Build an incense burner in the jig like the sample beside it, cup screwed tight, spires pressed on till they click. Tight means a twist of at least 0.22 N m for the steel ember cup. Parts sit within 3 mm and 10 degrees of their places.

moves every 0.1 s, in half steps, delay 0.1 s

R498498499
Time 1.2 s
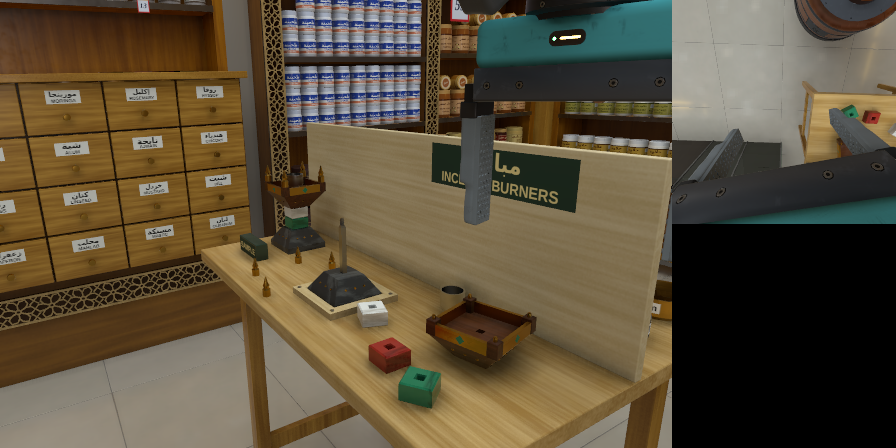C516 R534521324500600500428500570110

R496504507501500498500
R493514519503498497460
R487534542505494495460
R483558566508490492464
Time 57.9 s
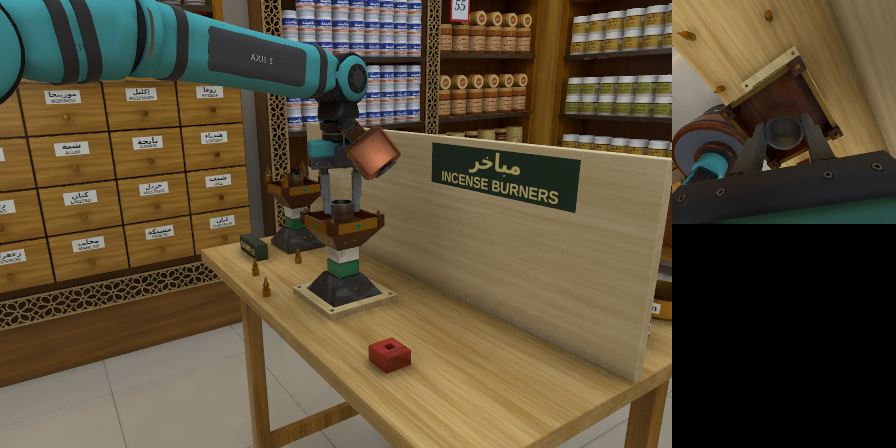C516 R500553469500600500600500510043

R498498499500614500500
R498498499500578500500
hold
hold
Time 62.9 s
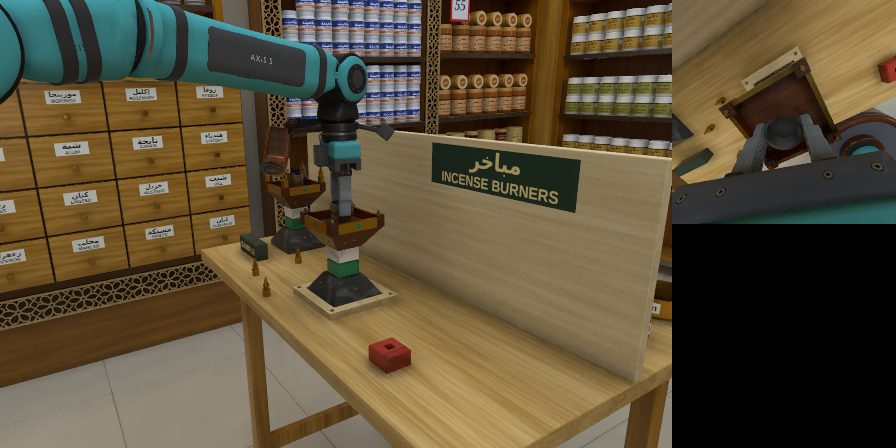C516 R500553469500600500524500403043

R498498499500622500500
R499498498500638500500
R499498498500644500500
R499498498500646500500
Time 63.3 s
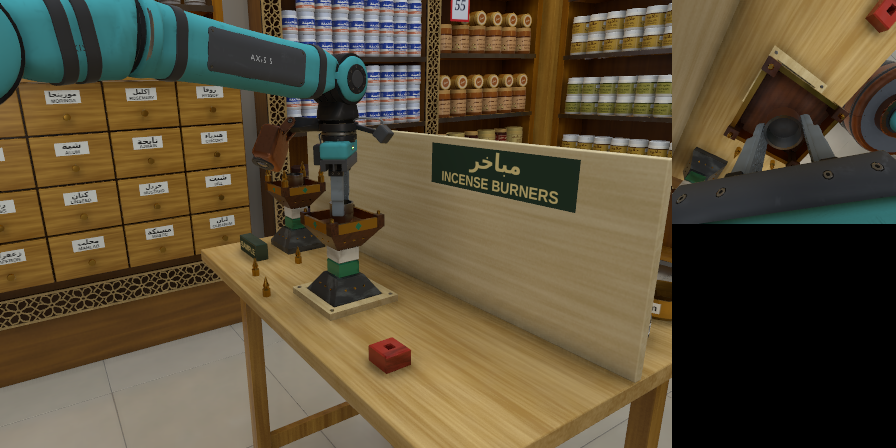C516 R500553469500600500471500404043

R499498498500648500500
R499498498500646500500
R499498498500646500500
R499498498500646500500
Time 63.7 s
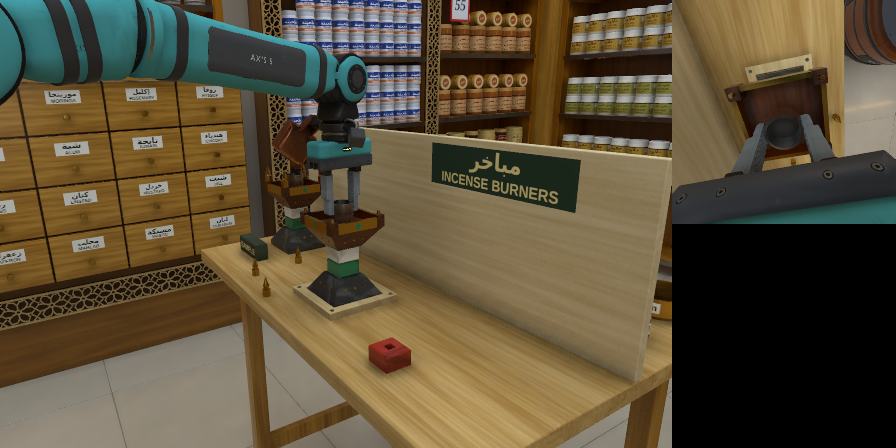C516 R500553469500600500411500454043

R497498497500648500500
R497498497500648500500
R497498497500648500500
R497498497500646500500
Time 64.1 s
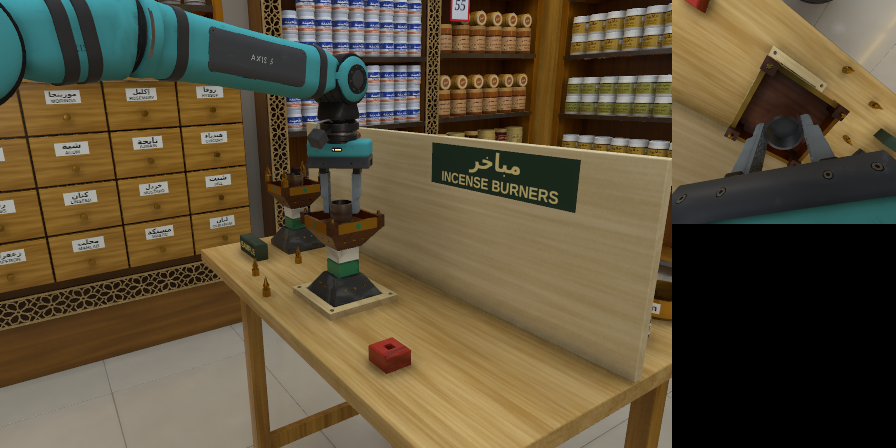C516 R500553469500600500405500532043

R497498497500646500500
R497498497500646500500
R497498497500648500500
R497498497500648500500
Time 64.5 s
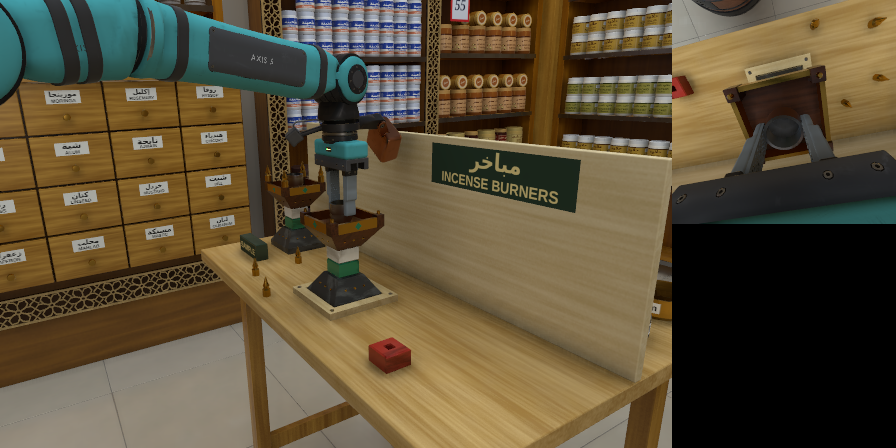C516 R500553469500600500457500590043

R496498499500648500500
R496498499500646500500
R496498499500646500500
R496498499500646500500
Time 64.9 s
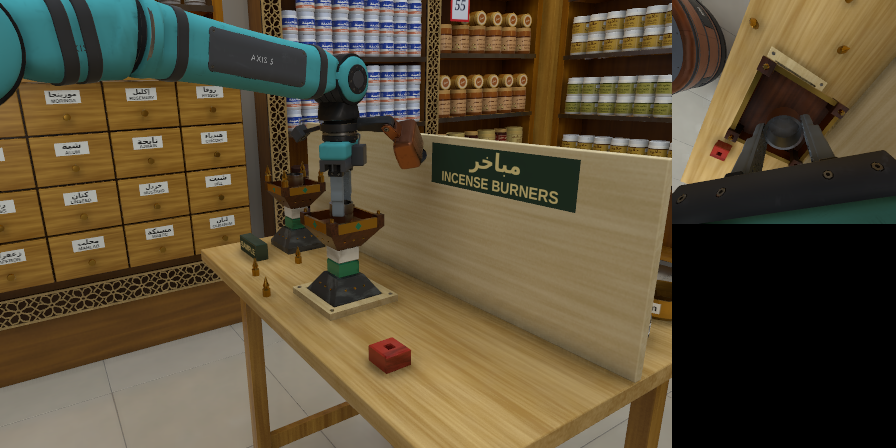C516 R500553469500600500535500594043

R496498499500646500500
R496498499500646500500
R496498501500648500500
R496498501500646500500
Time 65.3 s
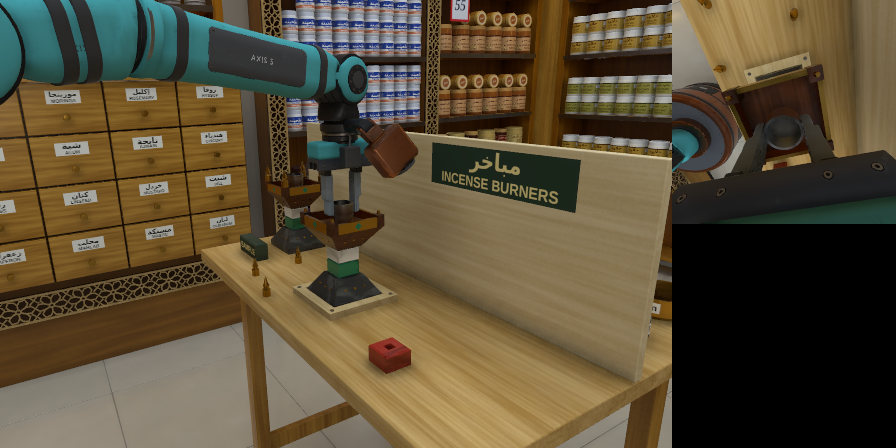C516 R500553469500600500592500540043

R496498501500634500500
R498498501500614500500
R498498499500578500500
hold
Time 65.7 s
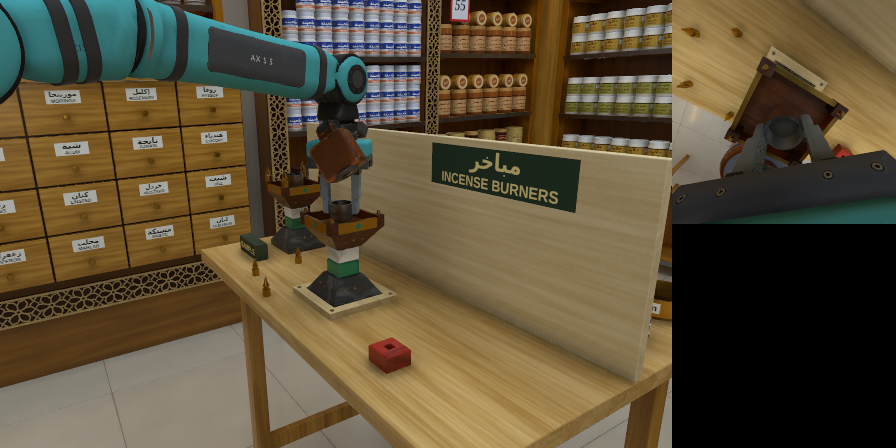C516 R500553469500600500594500467043

R498498499500518500500
hold
hold
hold
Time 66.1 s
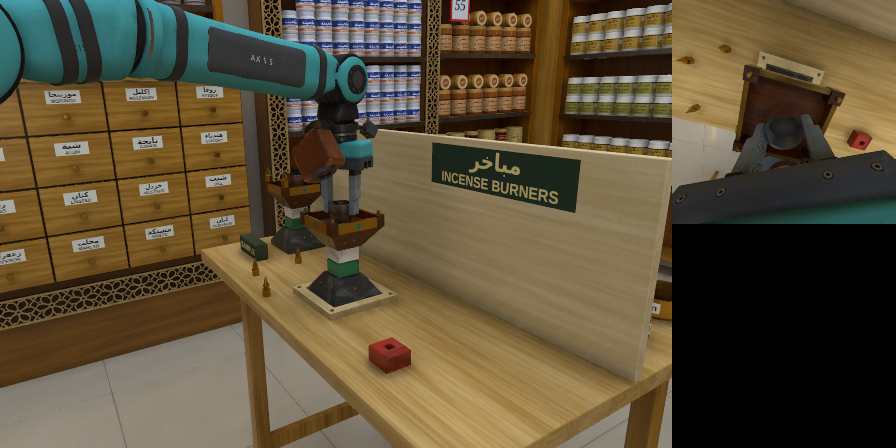C516 R500553469500600500586500450043

R498498499500500500513
hold
hold
R498498499
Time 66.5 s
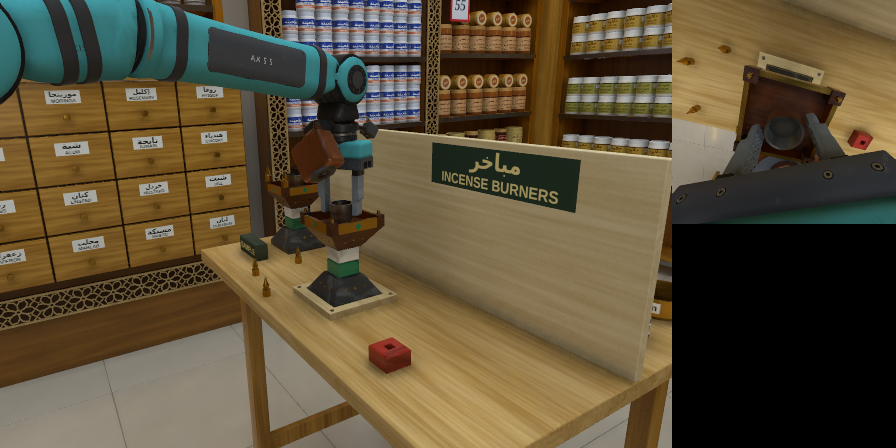C516 R500553469500600500586500449056

R498498499500492500500
R498498499500454500500
R499498498500412500500
R499496498500378500500
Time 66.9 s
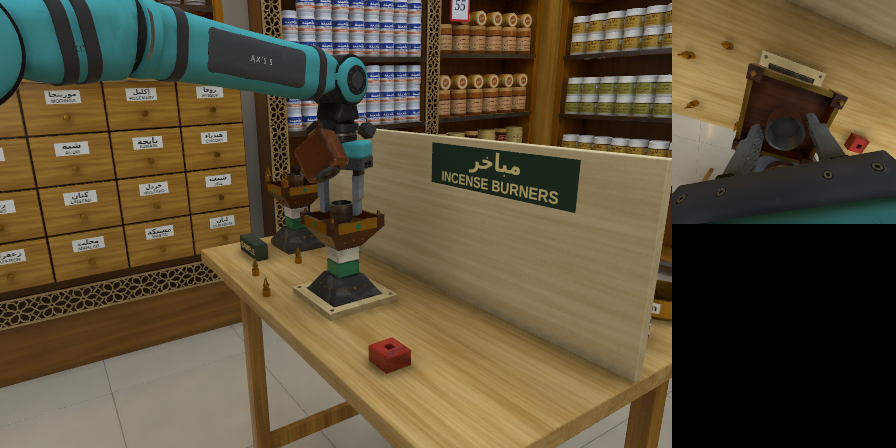C516 R499553469500600500592500460056

R499496498502362501500
R500496500502356501500
R500498500500354500500
R499498498501352498500
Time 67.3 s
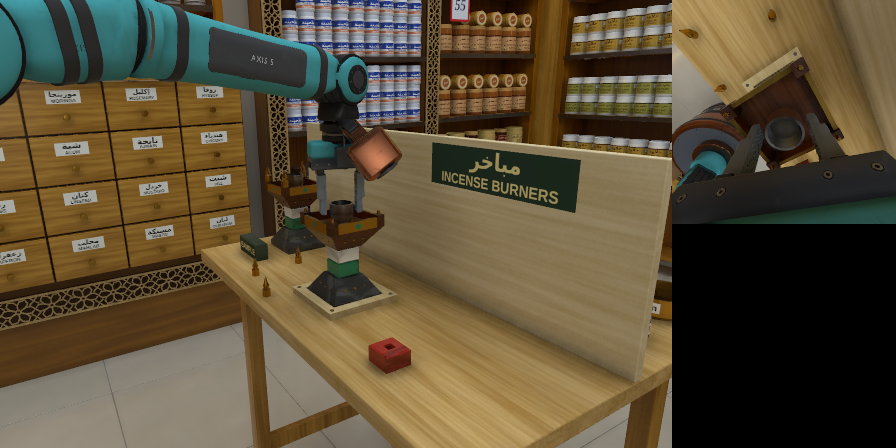C516 R500553469499600500595501532056

R499498498501352498500
R499496498502352499500
R499498498502354501500
R498498499502354501500
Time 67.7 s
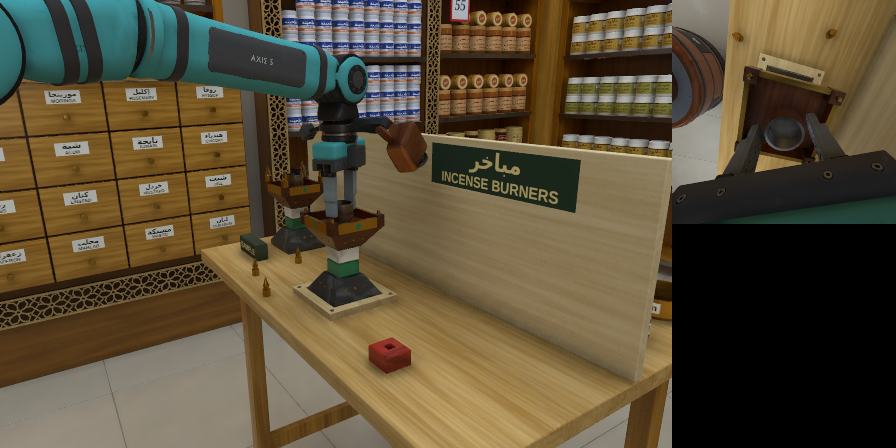C516 R500553469500600500543500590056

R498498499500354500500
R498498499501354498500
R499498498502354499500
R499498498502352501500
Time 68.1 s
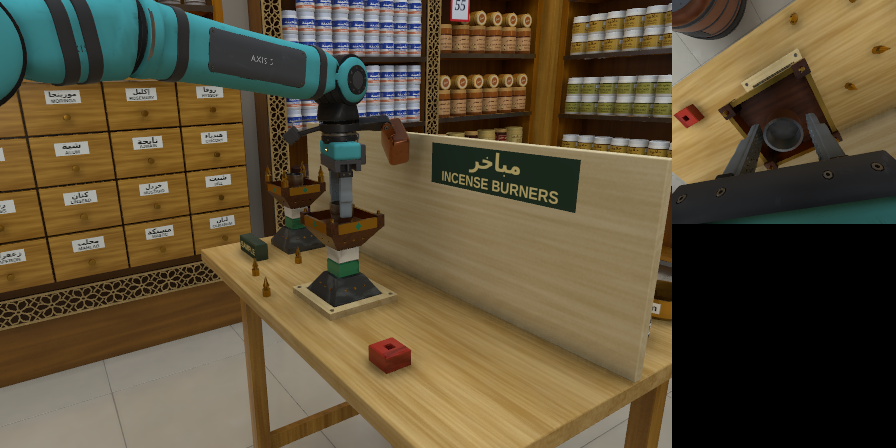C516 R499553469500600499465500594056

R501496498502352501500
R501498498500352500500
R501498498500354500500
R499498498500354500500
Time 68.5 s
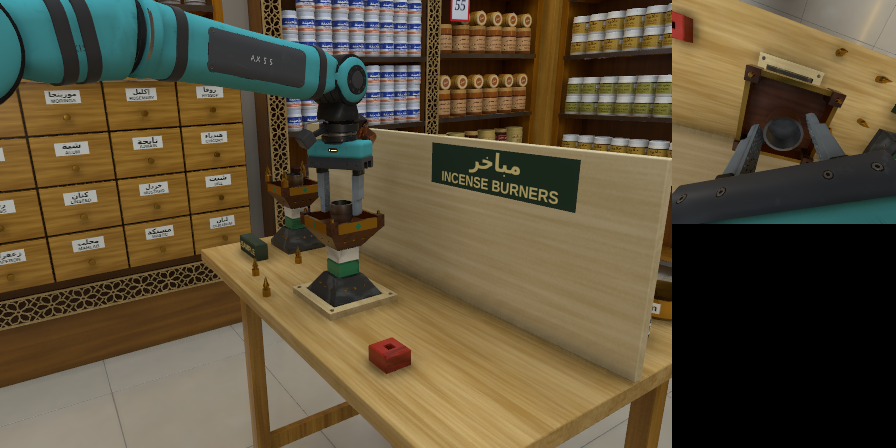C516 R500553469500600500408500539056

R499498498500354500500
R498498499500354500500
R498498499500354500500
R498496499499354502500
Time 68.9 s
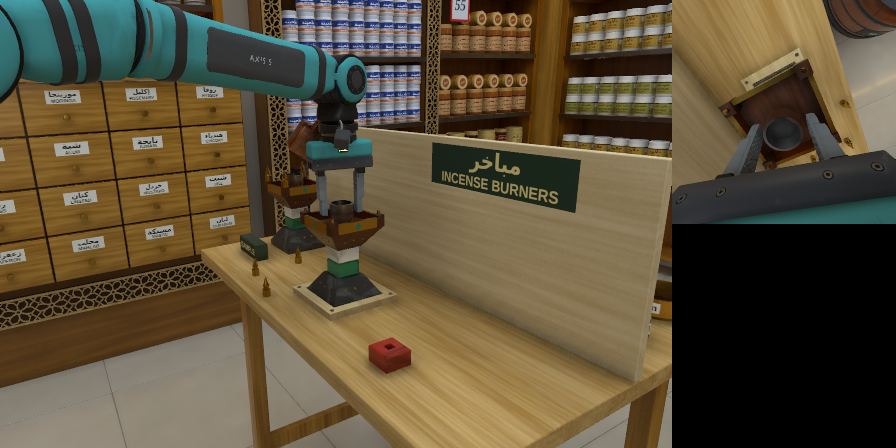C516 R500553469501600500408501462056

R499496498499354502500
R501498498499352502500
R501498498500354500500
R498498499500366500500
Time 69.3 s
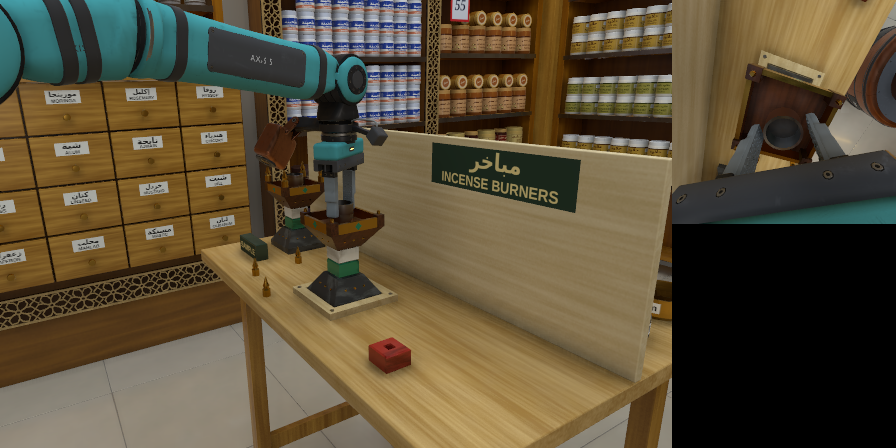C516 R500553469500600500463500407056

R498498499500386500500
R498498499500422500500
hold
hold
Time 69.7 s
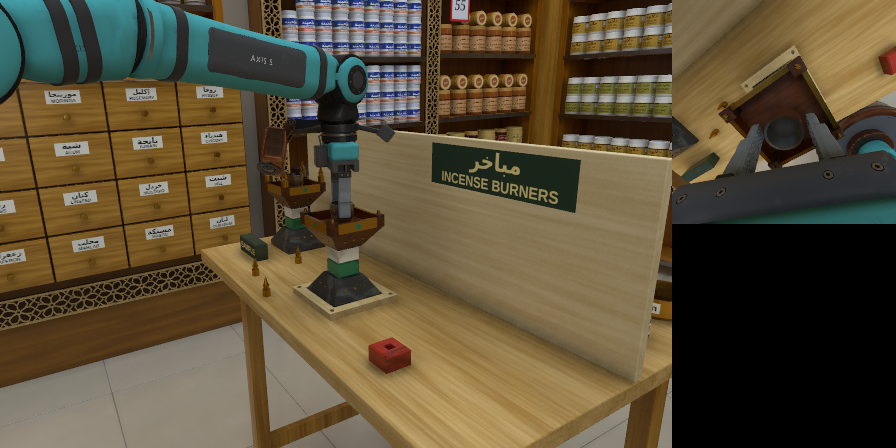C516 R500553469500600500521500402056

R499496498500494500460
R499496498500498500460
R499496498500500500460
R498496499500500500490
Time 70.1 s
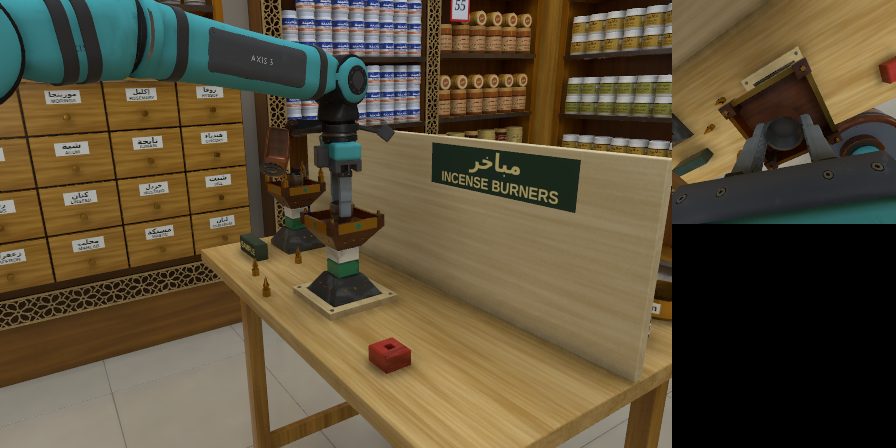C516 R500553469500600500526500403043

R498496499500508500490
R498496499500544500490
R498496499500588500500
R499498498500622500500
R499498498500638500500
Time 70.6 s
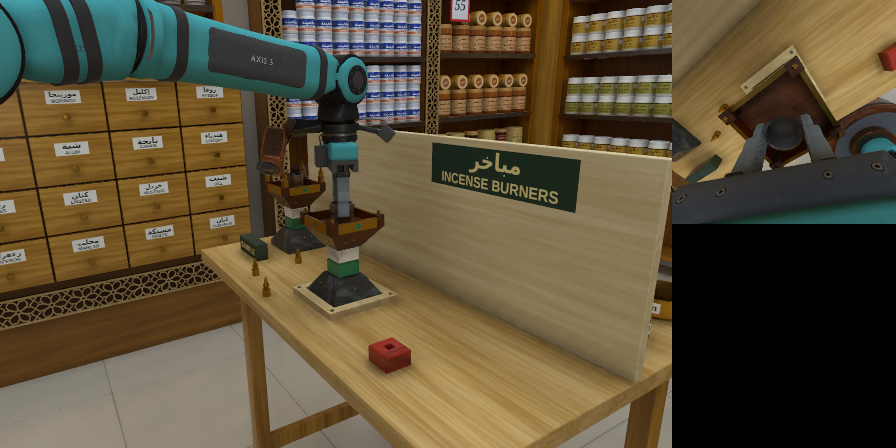C516 R500553469500600500508500400043

R499498498500644500500
R499498498500646500500
R499498498500648500500
R499498498500648500500
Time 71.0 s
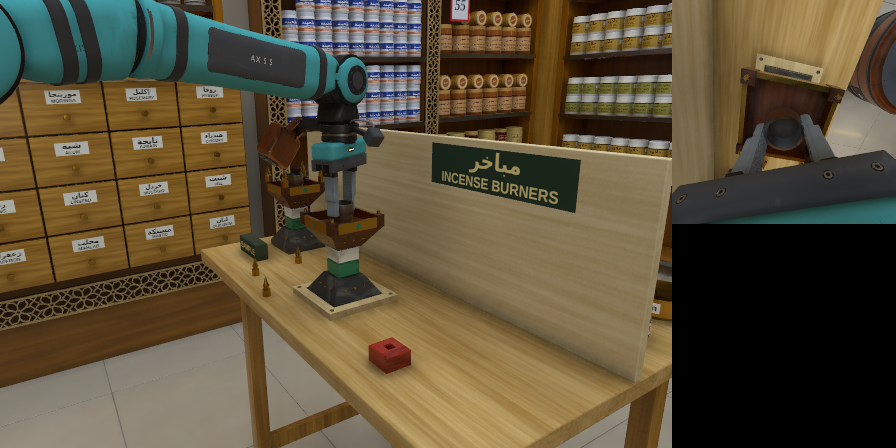C516 R500553469500600500436500423043

R499498498499646502500
R499498498499646502500
R497498497499646502500
R497498497499648502500
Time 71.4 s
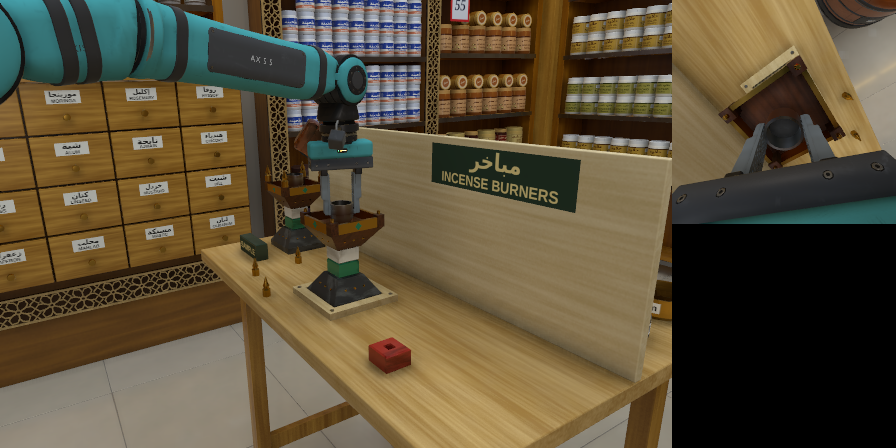C516 R500553469500600500400500492043

R497498497499648502500
R497498497499648502500
R497498497499646502500
R497498497499646502500
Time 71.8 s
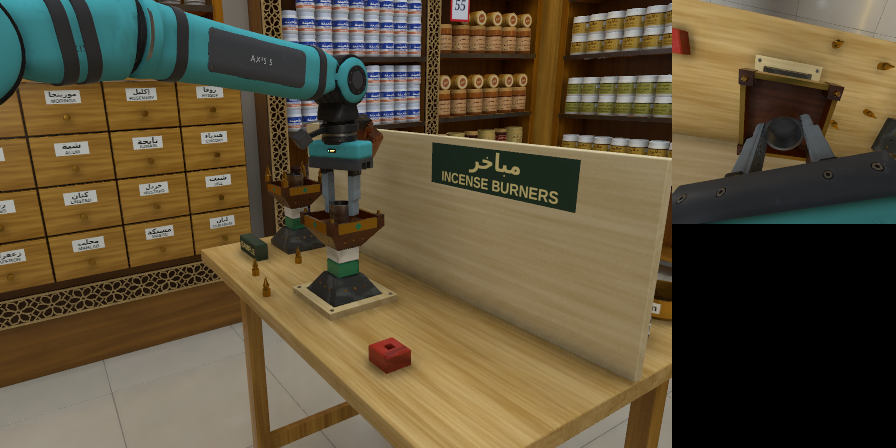C516 R500553469500600500425500567043

R497498497501646502500
R497498497502646501500
R496498499502648501500
R496498499502648501500
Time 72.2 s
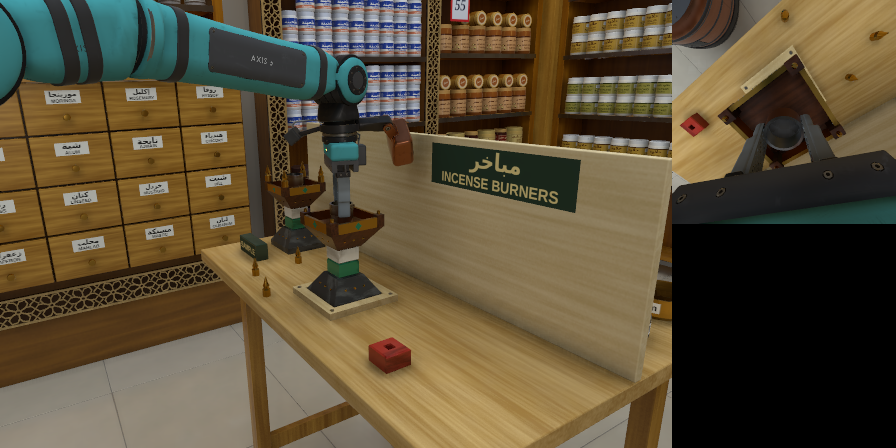C516 R500553469500600500496500600043

R496498499502648501500
R496498499502646501500
R496498499502646501500
R498498499502646501500
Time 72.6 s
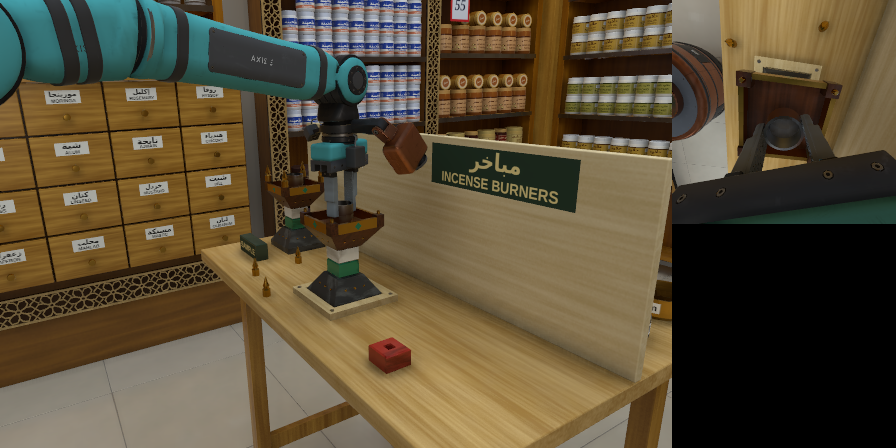C516 R500553469500600500569500572043

R498498499502646501500
R498498499500644500500
R498498499500634500500
R498498499500616500500
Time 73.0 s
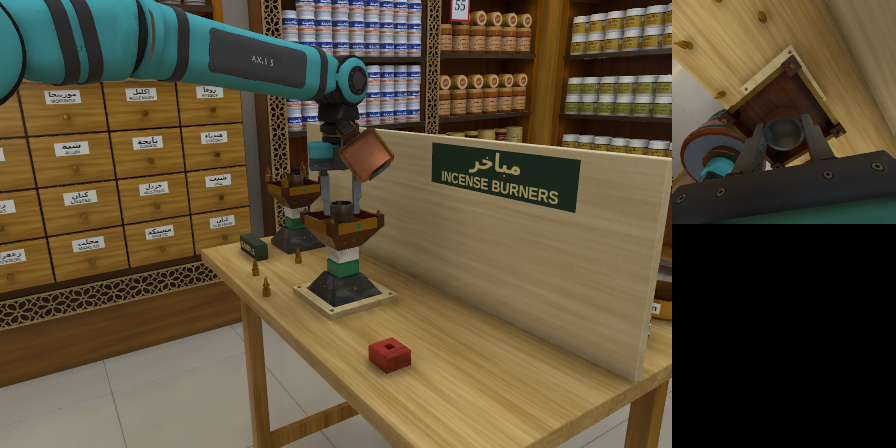C516 R500553469500600500600500501043

R498498499500580500500
hold
hold
hold
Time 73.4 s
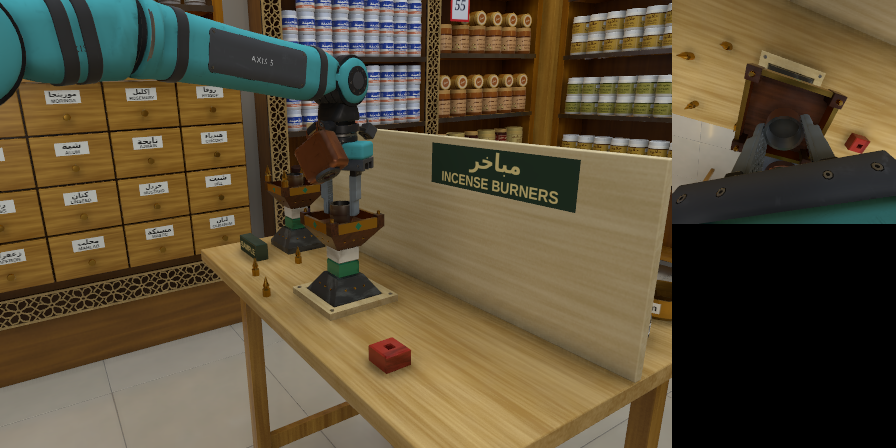C516 R500553469500600500588500452043

hold
hold
R498498499500500500513
hold
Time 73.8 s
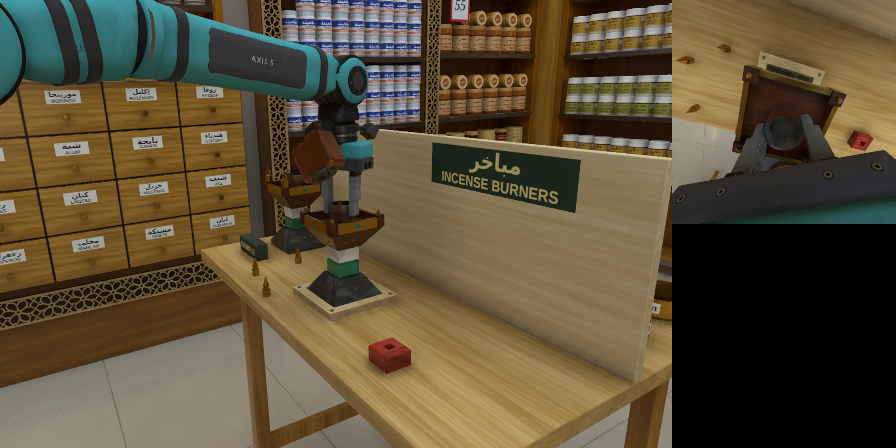C516 R500553469500600500587500450043

hold
hold
R499496498500494500500
R499496498500456500500
R499496498501412498500
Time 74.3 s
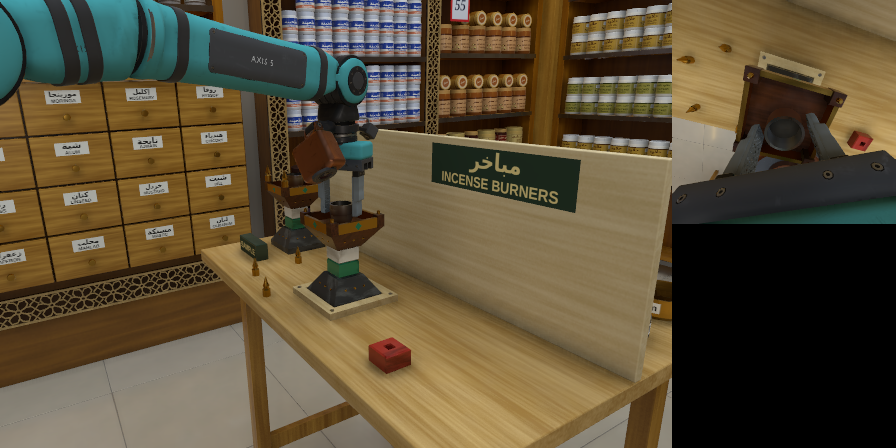C516 R500553469499600500588500452056

R498498499501376498500
R498498499502360501500
R498498499500354500500
R501498498500354500500
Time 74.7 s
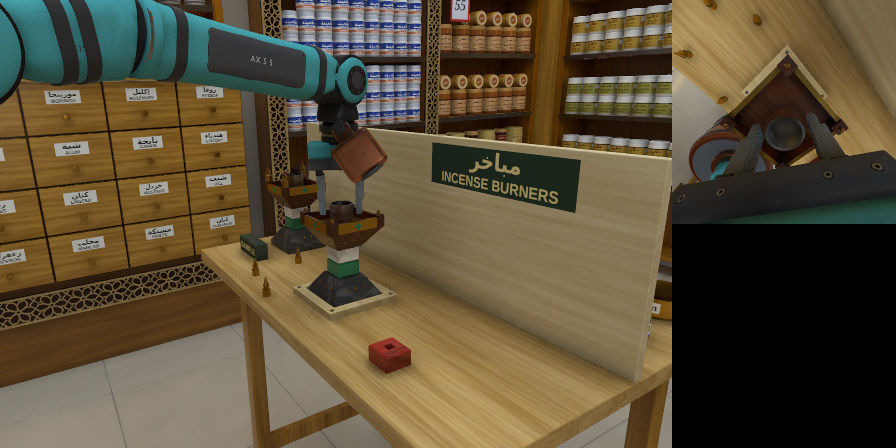C516 R499553469500600500599500513056

R499498498501354498500
R499498498502352499500
R499498498502352501500
R499498498500352500500
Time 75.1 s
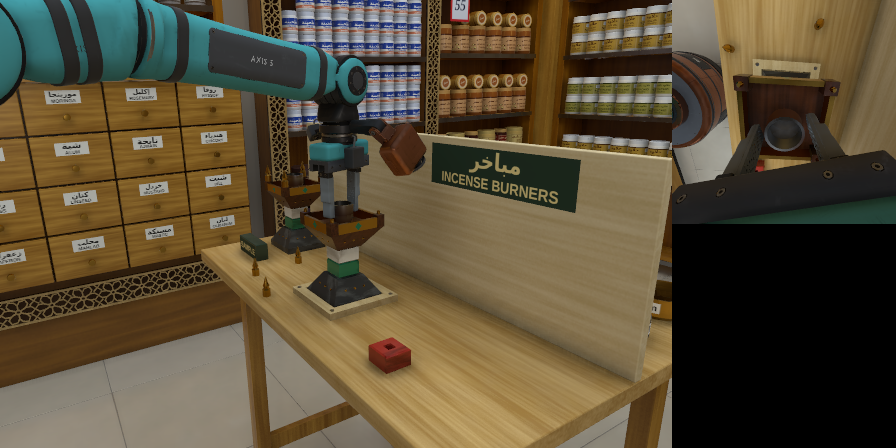C516 R500553469500600500559500581056

R500498500500352500500
R498496499501352498500
R498496499502352501500
R499496498502354501500
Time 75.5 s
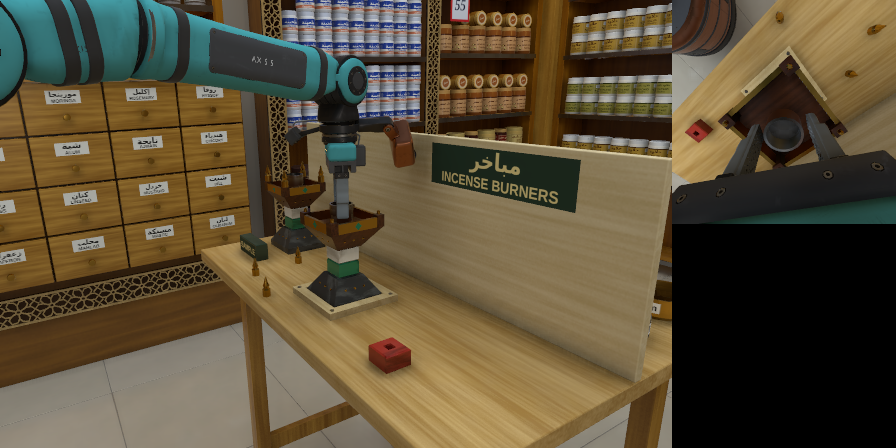C516 R500553469500600499482501598056

R499498498502354501500
R501498498502352501500
R499498498502352501500
R499498498500352500500
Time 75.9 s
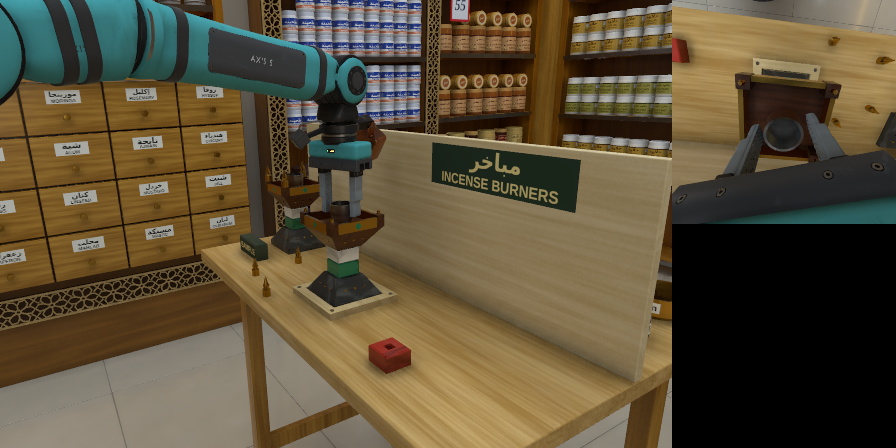C516 R500553469500600500417500556056

R499498498500352500500
R498498499500354500500
R500498500500366500500
R500498500500384500500
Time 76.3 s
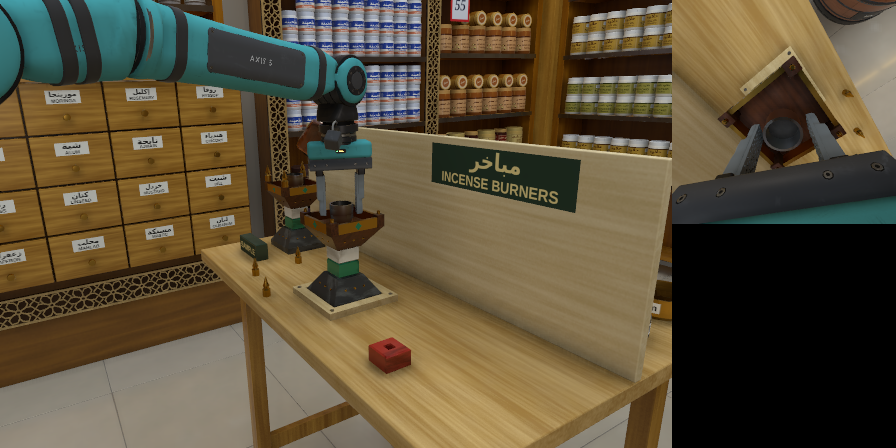C516 R499553469500600500402500479056

R501498498500422500500
hold
R499496498499484502500
R499496498499494502460
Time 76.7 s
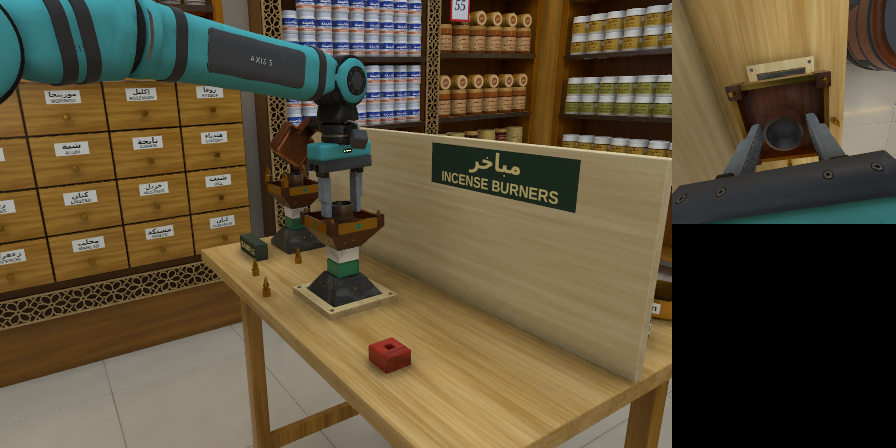C516 R500553469500600500420500440056

R498498499500498500460
R498498499500500500460
R498498499500500500490
R499498498500506500490
R499498498500538500490
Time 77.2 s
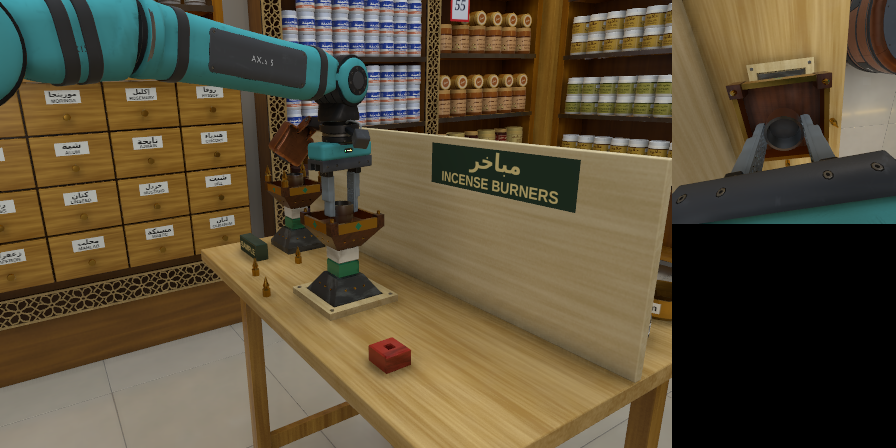C516 R500553469500600500421500439043

R499498498500576500500
R499498498500606500500
R498498499500618500500
R498498499500622500500
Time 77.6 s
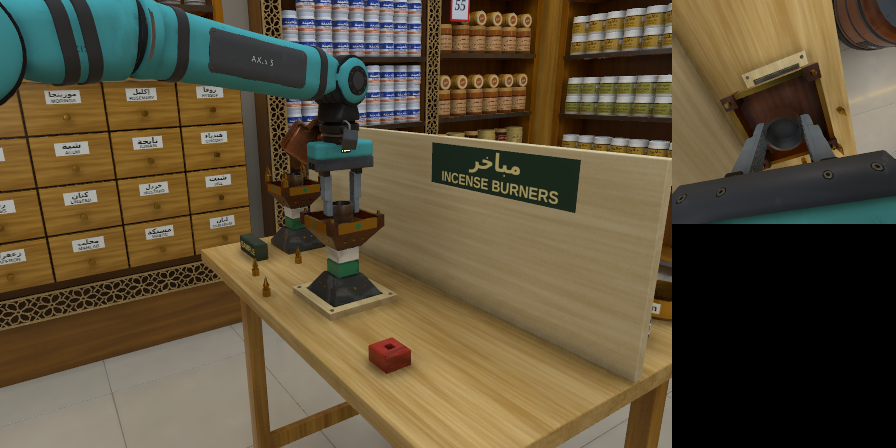C516 R500553469500600500406500466043

R498498499500624500500
R498498499500624500500
R499498498500626500500
R499498498500626500500
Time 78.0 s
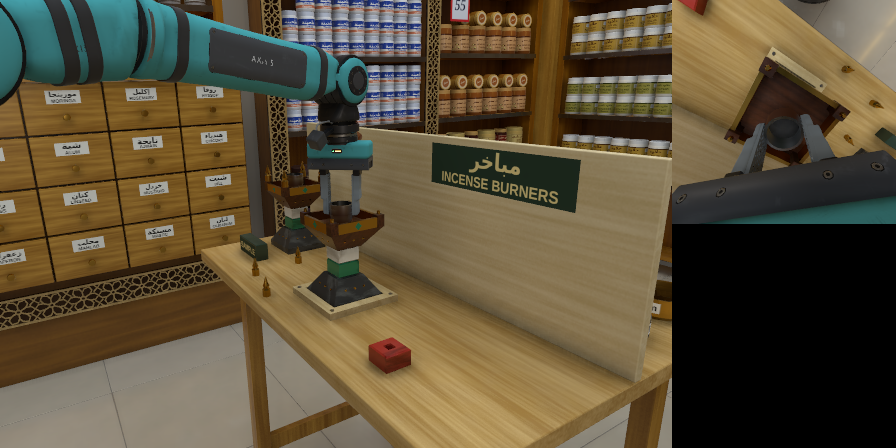C516 R500553469500600500405500532043

R499498498500624500500
R497498497500614500500
R496498499500600500500
R496498499500584500500
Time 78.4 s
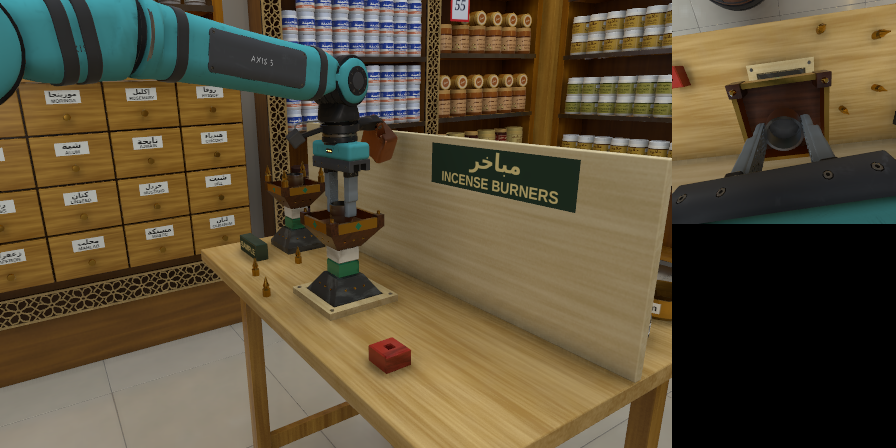C516 R500553469500600500446500584043

R496498499500570500500
R498498499500562500500
R499498498500558500500
R498498499500552500500
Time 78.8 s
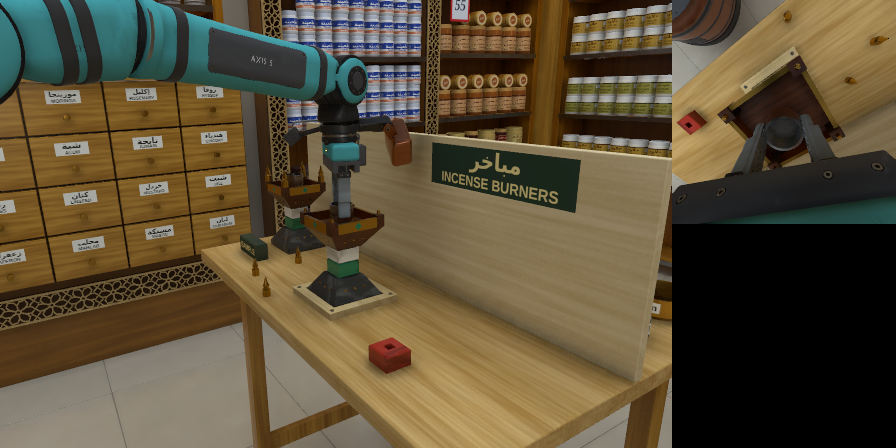C516 R500553469500600500486500599043

R498498499500546500500
R498498499500532500500
hold
hold
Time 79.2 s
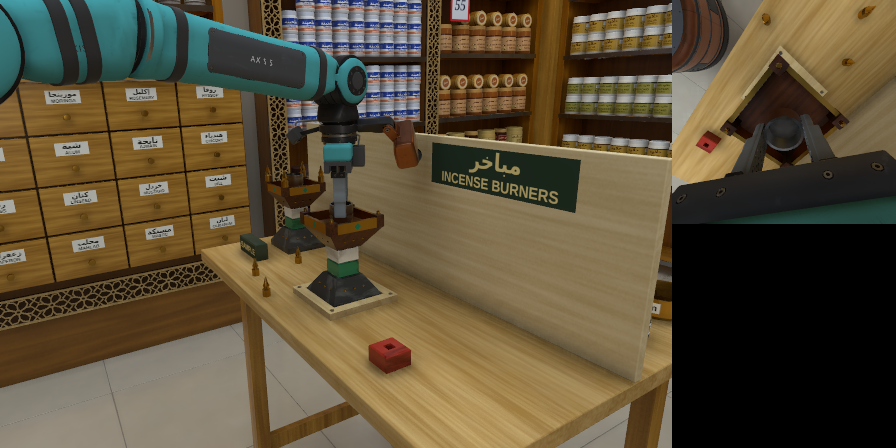C516 R500553469500600500511500599043

hold
hold
R499498498500504500513
hold
hold
